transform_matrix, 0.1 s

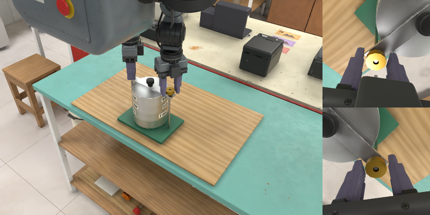R 231 -83 203, 0 0 -100, 83 -55 0, 39. L 229 87 203, 0 0 -100, -77 -64 0, 39. Base. Camera -421 -533 791, 61 46 -64, 61 -80 1
right matrix: 0.555 0.832 0.005 0.231 0.832 -0.555 -0.002 -0.083 0.001 0.005 -1.000 0.203; gripper: 0.039
left matrix: 0.638 -0.770 -0.001 0.229 -0.770 -0.638 -0.001 0.087 0.000 0.001 -1.000 0.203; gripper: 0.039
base: 0.000 0.000 0.000

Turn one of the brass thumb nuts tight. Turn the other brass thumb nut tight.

right matrix: 0.312 0.950 0.005 0.231 0.950 -0.312 0.000 -0.083 0.001 0.005 -1.000 0.203
left matrix: 0.820 -0.572 0.000 0.229 -0.572 -0.820 -0.001 0.087 0.000 0.001 -1.000 0.203
